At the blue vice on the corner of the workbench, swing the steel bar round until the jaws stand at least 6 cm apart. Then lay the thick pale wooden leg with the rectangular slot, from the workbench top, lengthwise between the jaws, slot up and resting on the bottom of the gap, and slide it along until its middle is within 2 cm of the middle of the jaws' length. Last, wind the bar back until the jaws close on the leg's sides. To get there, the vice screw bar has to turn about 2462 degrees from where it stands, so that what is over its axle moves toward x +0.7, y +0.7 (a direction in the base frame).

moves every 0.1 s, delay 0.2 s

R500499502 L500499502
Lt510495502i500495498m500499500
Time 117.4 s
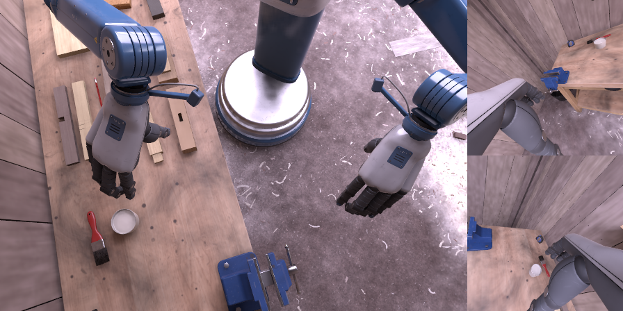C575 R452667290500600500453500412136t521485675i530648677m506649678r482650673l460647646e399646399 L581690288500600500547500588136t521515675i530352677m506351678r482350673l460353646e684684355

Lt552463501i502479490m500487498r500495499l500499499
Lt581420481i505460476m500467494r498483494l496494496
Lt570385452i507452466m500451483r495459479l491486490
Lt513379434i506466473m501450471r494455471l485474478
Lt474414449m501475482r496473481l487477479
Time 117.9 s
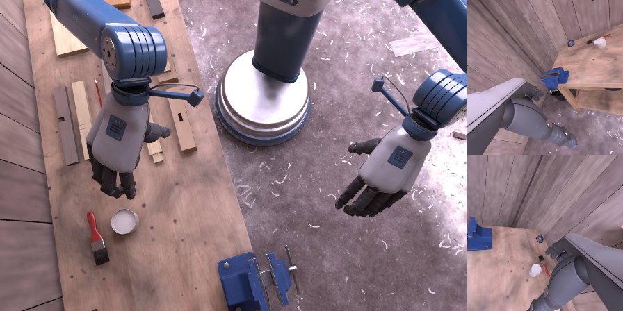C575 R452667290500600500453500412136t521485675i530648677m506649678r482650673l460647646e399646399 L582690288500600500547499588113t593460668i533325664m506326674r481338669l459353646e684684355

Lt473461478i501495494m500486487r498487488l492486486
Lt486490497i501495494r499494495
Lt495506510i502507506m500529519r500513511l499502501
Lt488516519i503524518m501613524r504577531l503536520
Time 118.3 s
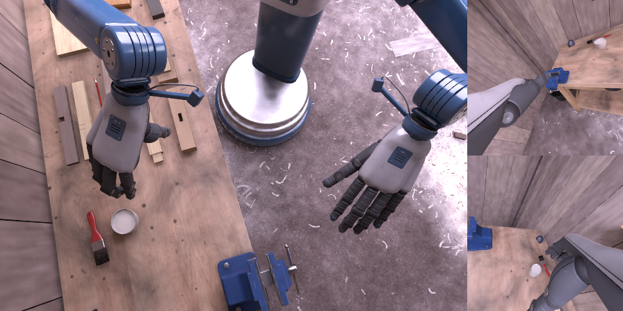C575 R452667290500600500453500412136t521485675i530648677m506649678r482650673l460647646e399646399 L582690288500600500547499588040t586356608i537303646m506287650r476299643l445330627e684684355

Lt476524522i504527520m501651470r509637496l516595509
Lt463522516i502526515m501612418r509624433l523610460
Lt466512507i500520509m501542423r508564413l516573434
Ll509519446
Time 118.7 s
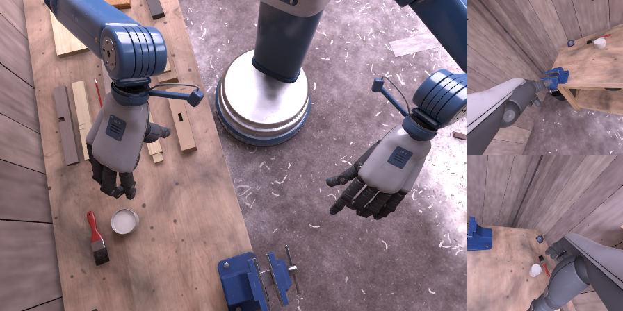C575 R452667290500600500453500412136t521485675i530648677m506649678r482650673l460647646e399646399 L582690288500600501547499588000t576382633i541328665m507428649r480414659l457403647e684684355

Lt490508494m500499491l504499478
Lt503508497r500500496l502498492
Ri499500500m500497500 Lt501504499l501499497
Ri497500500m500473498r500485502l500497502 Lt501503499l500500498
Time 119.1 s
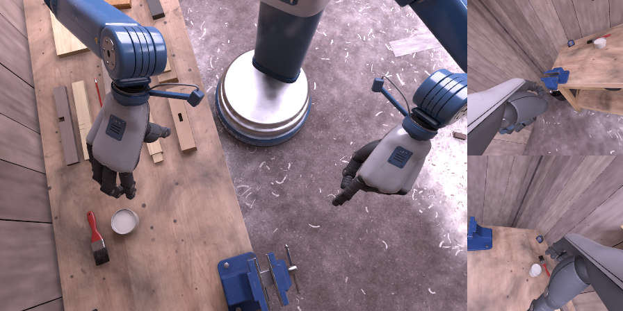C575 R452667290500600500453500412136t521485675i530648677m506649678r482650673l460647646e399646399 L582690288500600500547500588000t546386635i540344672m508443591r486447584l469447580e684684355

Ri494500500m501438479r501441491l502469509 Lt499502500l500500499
Ri493500499m502424446r502417458l508424494
Rm503445439r503430425l510414454
Rm502477457r502469440l507446436
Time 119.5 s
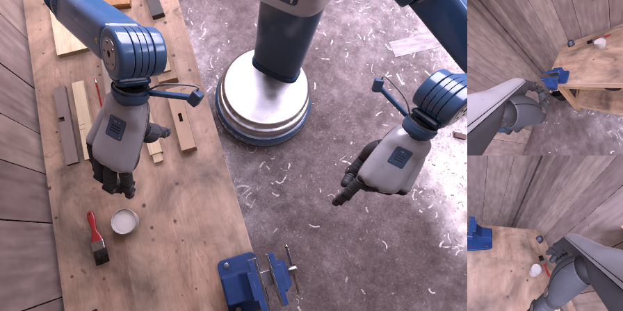C575 R452667290500600500453500412118t521485675i525648677m506600666r483607670l461626654e399646399 L582690288500600500547499588000t547389634i540344672m507443591r486447583l469447578e684684355

Rm501495484r501494471l501486450
Rm500499491r501500495l500502478
Rm500500494r501500497l501500495
Rr500500497l501500497 L500500500500500501500
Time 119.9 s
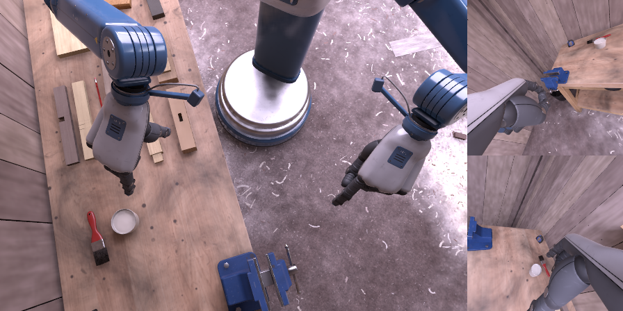C575 R452667290500600500453500412097t521484675i522643678m509562611r485557601l469554590e399646399 L582690288500600500547499588000t546389634i540344672m507443591r486447583l469447578e684684355

Rr500500497l501501498 L500503498500499503500
Rr500500497l500501498 L500507494501499507500
Rr500500497 L500511491502498510500
Rr500500497 L501516487503497512500
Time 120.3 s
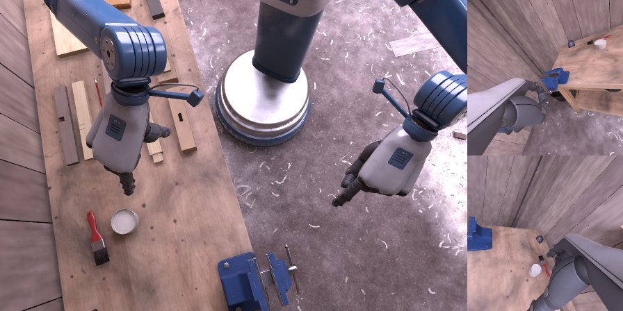C575 R452667290500600500453500412097t521484675i522643678m509562606r486557597l470555585e399646399 L581691287497600501547501588000t546389634i540344672m507443591r486447583l469447578e684688358

L501520484504497515500
L501523482504497517500
L501524482503496518500
L500525482503496518500
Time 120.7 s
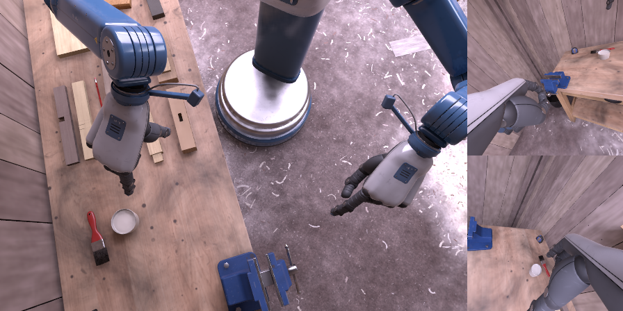C575 R452667290500600500453500412097t521484675i522643678m509562606r486557594l470555585e399646399 L580699281477597506543505590000t546389634i540344672m507443591r486447583l469447578e679704366

L500525482503496518500
L500525481503495518500
L500525481504495518500
L499525481504496518500
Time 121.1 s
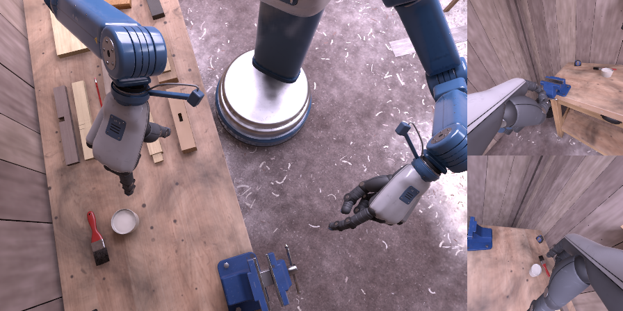C575 R452667290500600500453500412097t521484675i522643678m509562606r486557594l470555585e399646399 L579709273452587509537510592000t546389634i540344672m507443591r486447583l469447578e670720375

L499525481503496518500
L499526482503495518500
L499526482504495518500
L498526482504495518500
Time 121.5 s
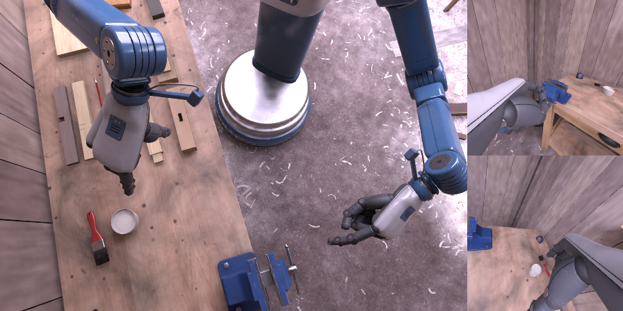C575 R452667290500600500453500412097t521484675i522643678m509562606r486557594l470555585e399646399 L578717265433573511530513595000t546389634i540344672m507443591r486447583l469447578e662728379

L498526482503496518500
L498526482504496518500
L498526482504495518500
L497525484504495517500
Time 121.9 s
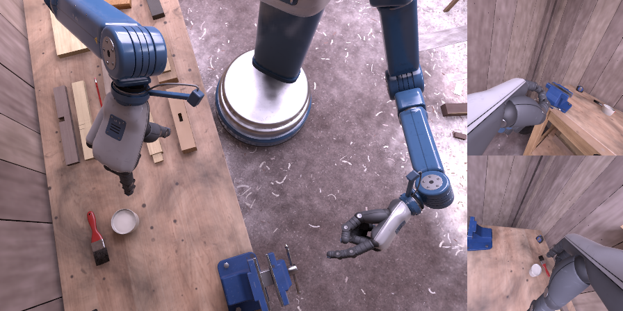C575 R452667290500600500453500412097t521484675i522643678m509562606r486557594l470555585e399646399 L577729256414550511520514597000t546389634i540344672m507443591r486447583l469447578e646740383

L497522486503496515500
L498517488502497512500
L498513491502497509500
L498508495502498505500
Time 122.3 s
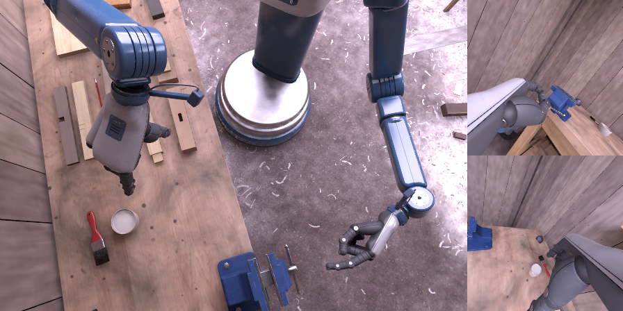C575 R452667290500600500453500412097t521484675i522643678m509562606r486557594l470555585e399646399 L575738248404527508512512599000t546389634i540344672m507443591r486447583l469447578e634745381

L499503498501499502500
L500500500500499501500
hold
hold
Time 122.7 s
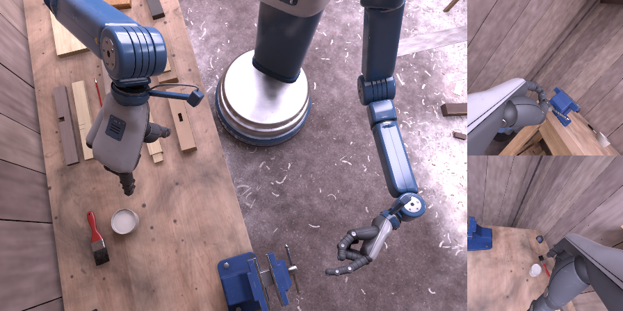C575 R452667290500600500453500412097t521484675i522643678m509562606r486557594l470555585e399646399 L575741246402519507509511599000t546389634i540344672m507443591r486447583l469447578e630746381

hold
hold
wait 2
L500496502
hold
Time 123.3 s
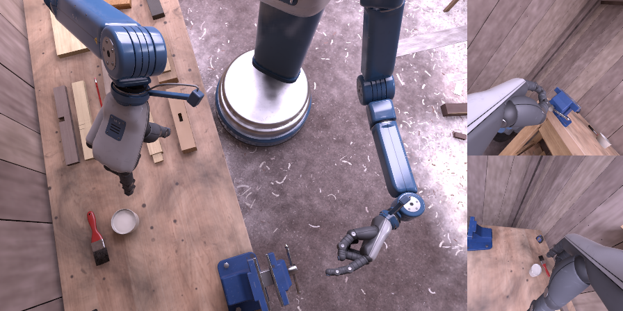C575 R452667290500600500453500412097t521484675i522643678m509562606r486557594l470555585e399646399 L575741246402519506508511599000t546389634i540344672m507443591r486447583l469447578e630746381

hold
L499498502
hold
L498498501
L491497499
L481496497
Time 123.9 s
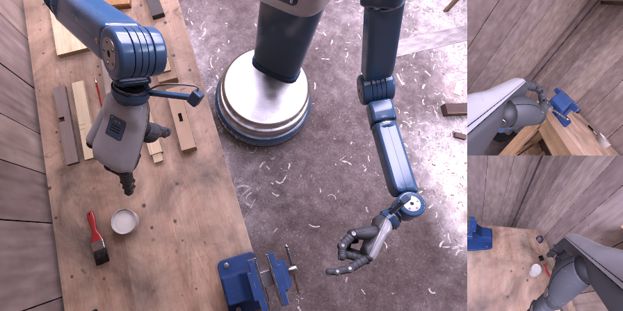C575 R452667290500600500453500412097t521484675i522643678m509562606r486557594l470555585e399646399 L575741246402519506508511599000t546389634i540344672m507443591r486447583l469447578e630746381

L473496495
L469497493
L468498491
L469500490
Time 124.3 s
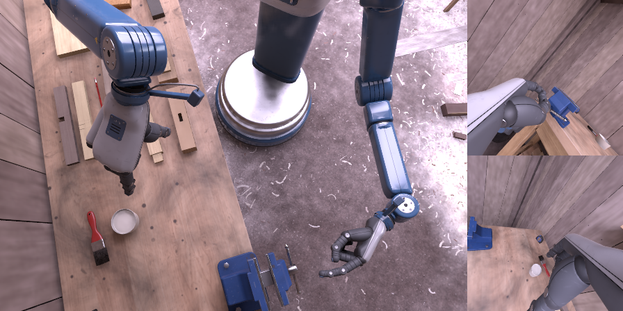C575 R452667290500600500453500412097t521484675i522643678m509562606r486557594l470555585e399646399 L567740244402519506509511599000t546389634i540344672m507443591r486447583l469447578e626746378

L473502488
L478505487
L485508486
L491513486
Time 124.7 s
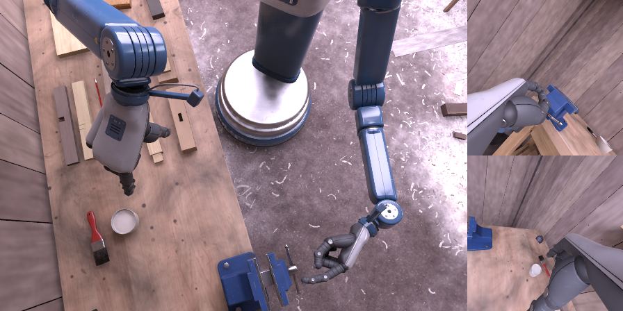C575 R452667290500600500453500412097t521484675i522643678m509562606r486557594l470555585e399646399 L555741238402519507509511599000t546389634i540344672m507443591r486447583l469447578e619745373

L498520487
L501528491
L500536499
L498540509
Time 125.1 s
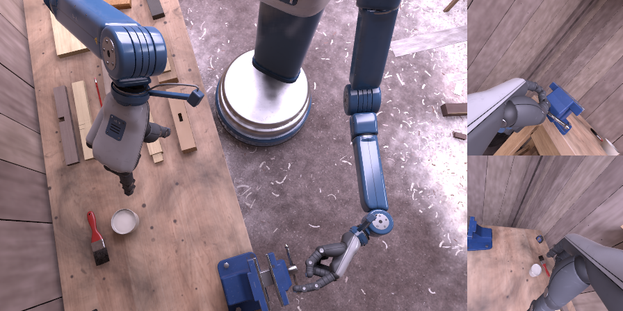C575 R452667290500600500453500412097t521484675i522643678m509562606r486557594l470555585e399646399 L552748232402519507509511599000t546389634i540344672m507443591r486447583l469447578e615744367

L493539525i500501501
L489537541i496502502
L486520552i495504502
L486498555i495507503e510517552
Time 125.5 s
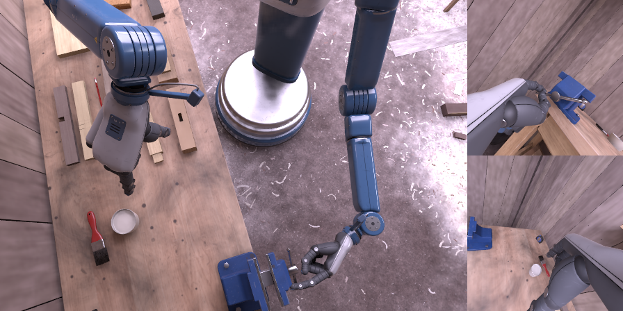C575 R452667290500600500453500412097t521484675i522643678m509562606r486557594l470555585e399646399 L550764237402519506508513599000t546389634i545338669m507443591r486447583l469447578e611748375

L487473549e524509544
L490456538i499510504e526503529
L496445517
R499499502 L502441496i502511505
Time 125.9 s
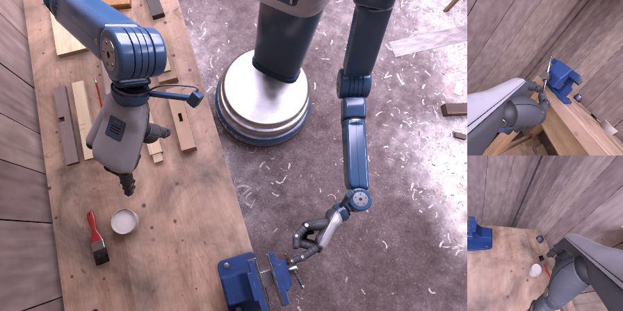C575 R452667290500600500453500412097t521484675i522643678m509562606r486557594l470555585e399646399 L545761256402520505507510599000t546389634i536336669m507443591r486447583l469447578e618752394

L507448474i506509504
L511462459i509504502
L514485451i509497499
L514506449i508487496
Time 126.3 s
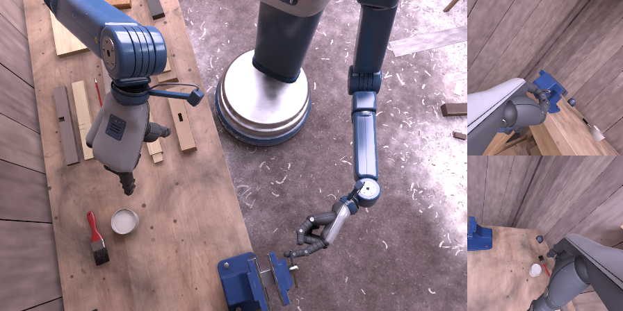C575 R452667291500600500453500412097t521484675i522643678m509562606r486557594l470555585e399646399 L547742252402519506508509599000t546389634i535359677m507443591r486447583l469447577e624749385

L512528457i506483495
L508545471i503481494
L501556495i502484494
L495557515i497490497
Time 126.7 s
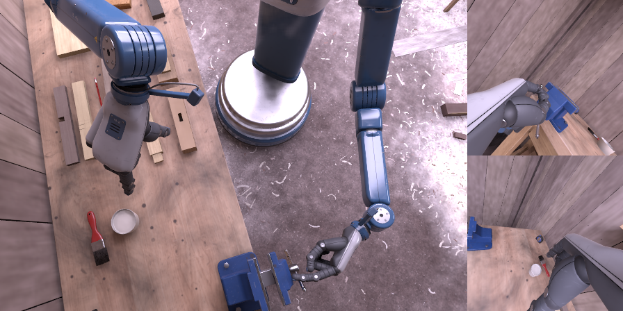C575 R452667290500600500453500412097t521484675i522643678m509562606r486557594l470555585e399646399 L553746234402518506509513599000t546389634i548356676m507443591r486447583l469447577e618743368

L490545536i496494498
L487528550i493499500
L486505556i492503502
L486484554i492504502
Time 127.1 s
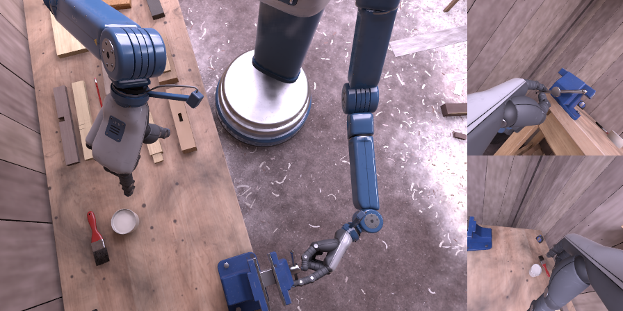C575 R452668290500600500453500412097t521484675i522643678m509562606r486557594l470555585e399646399 L551766241402518506508513599000t546389634i550334667m507443591r486447583l469447577e615749379

L489463541i493507504
L493449526i497510505
L500443503i499512506
L506445482i507513506
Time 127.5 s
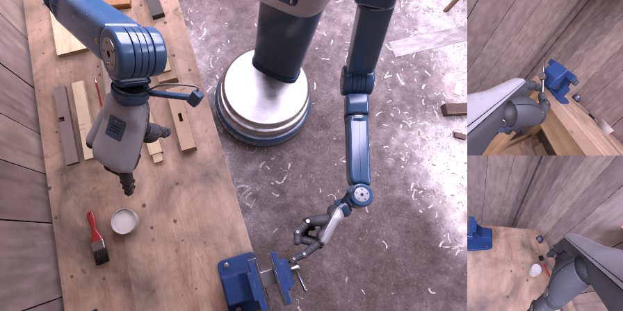C575 R452667290500600500453500412097t521484675i522643678m509562606r486557594l470555585e399646399 L546758258402519505507509599000t546389634i534331666m507443591r486447583l469447577e620752395

L510456463i511512505
L513473452i513504502
L514499448i510500500
L513521452i507495499
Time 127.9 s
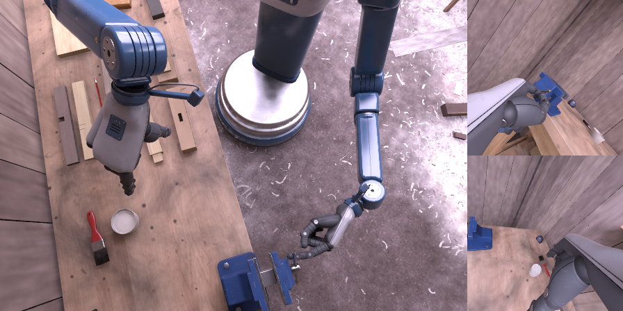C575 R452667291500600500453500412097t521484675i522643678m509562606r486557594l470555585e399646399 L550741250402519506507508599000t546389634i533359677m507443591r486447583l469447577e624748382

L509542468i504491498
L504554486i502486497
L495560510i499485496
L489555528i494483495
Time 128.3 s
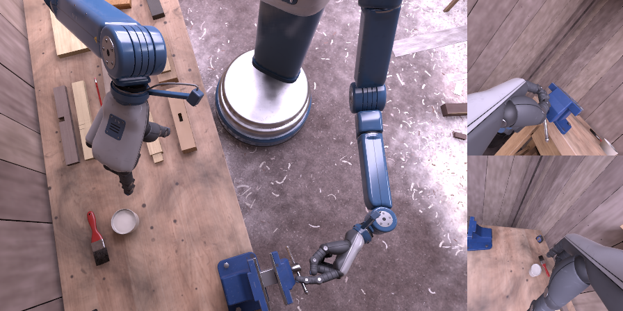C575 R452667290500600500453500412097t521484675i522643678m509562606r486557594l470555585e399646399 L556749233402517506508514599000t546389634i549362677m507443591r486447583l469447577e618743369

L487536546i492491497
L484515556i492496499
L486490556i493503501
R500497504 L488470548i493506502
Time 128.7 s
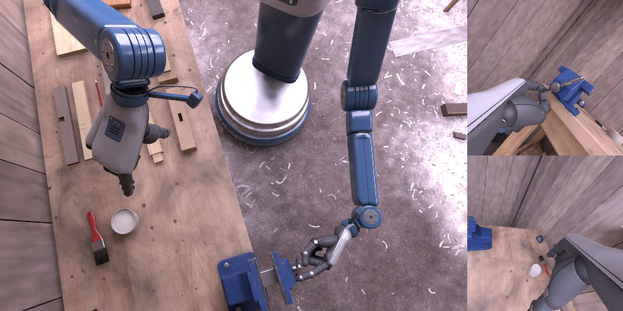C575 R452668290500600500453500412097t521484675i522643678m509562606r486557594l470555585e399646399 L551766244402518505508513599000t546389634i546333667m507443591r486447583l469447577e615750383

L492453530
L497444511i500509504
L504445488i504509504
L509452470i511511505
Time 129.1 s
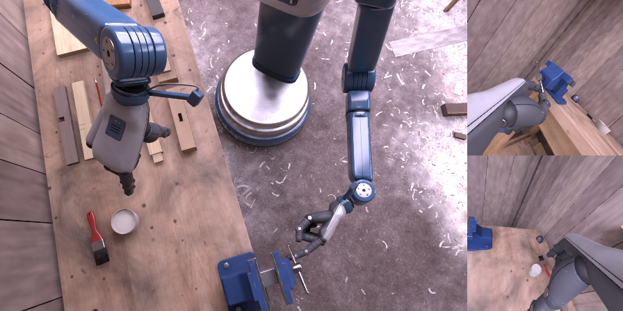C575 R452667290500600500453500412097t521484675i522643678m509562606r486557594l470555585e399646399 L547754259402519505507508599000t546389634i528334667m507443591r486447583l469447577e622752396

L513468455i514507503
R499499502 L514488448i514499501
L514516450i510494499
L511537461i507489497
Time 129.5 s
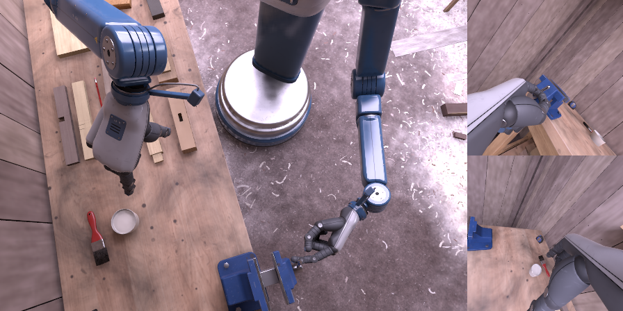C575 R452667291500600500453500412097t521484675i522643678m509562606r486557594l470555585e399646399 L551740249402519506508508599000t546389634i534357676m507443591r486447583l469447577e625748384

L506552481i503488496
L498558501i500489497
R499499502 L493554524i497490497
L489541541i494495499
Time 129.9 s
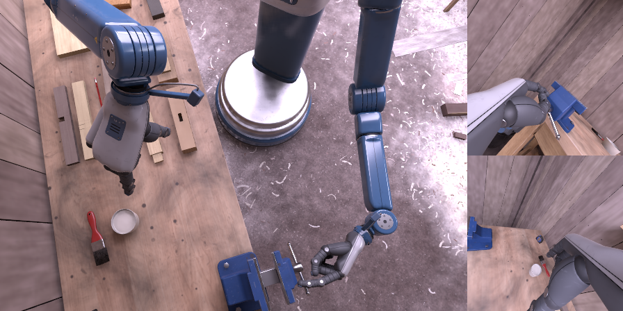C575 R452667290500600500453500412097t521484675i522643678m509562606r486557594l470555585e399646399 L556754234402518506509513599000t546389634i551348673m507443591r486447583l469447577e617744369

L486521553i493500501
L485500557i492504502
L487477550i492508504
L490459538i494510505
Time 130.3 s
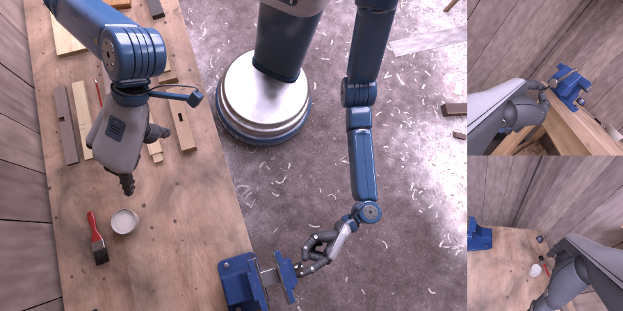C575 R452667290500600500453500412097t521484675i522643678m509562606r486557594l470555585e399646399 L552766248402519505507512599000t546389634i546330666m507443591r486447583l469447577e616751387

L496447517i498510505
L502444497i503512505
L507449475i510513505
L511461459i513509504
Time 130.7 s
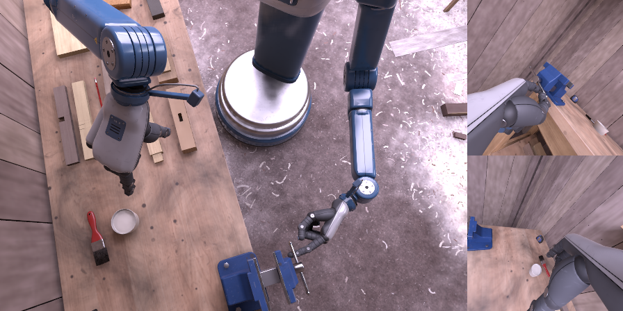C575 R452667290500600500453500412097t521484675i522643678m509562606r486557594l470555585e399646399 L550751260402519505506508600000t546389634i528339670m507443591r486447583l469447577e624752395

L514485450i511502501
L514508448i508499500
L511532458i505494498
L508547473i502488497
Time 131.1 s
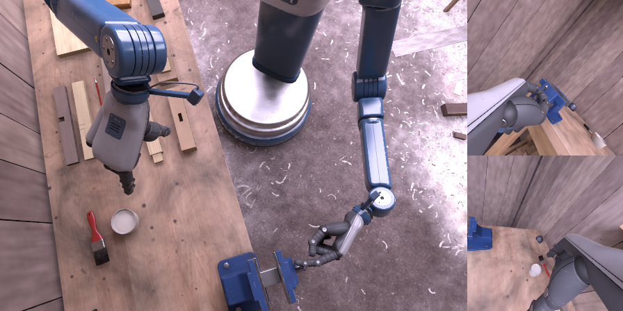C575 R452667291500600500453500412097t521484675i522643678m509562606r486557594l470555585e399646399 L555740243402519506508510599000t546389634i539361678m507443591r486447583l469447577e623745376

L501558496i500485496
L493561515i496485497
R499499501 L490549528i493488497
L490532535i492493498
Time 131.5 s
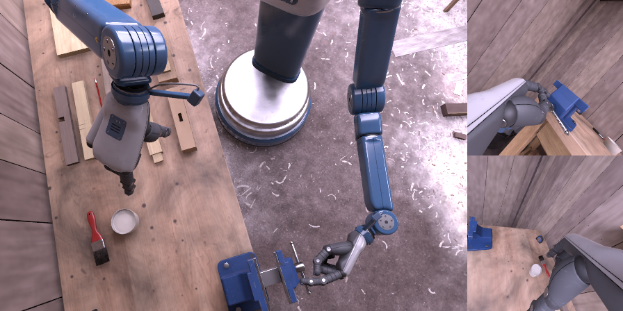C575 R452667290500600500453500412097t521484675i522643678m509562606r486557594l470555585e399646399 L558757235402518506508515599000t546389634i551349673m507443591r486447583l469447577e617745371

L491516534i492496499
R500497504 L494506528i493499500
L496501517
L498501507
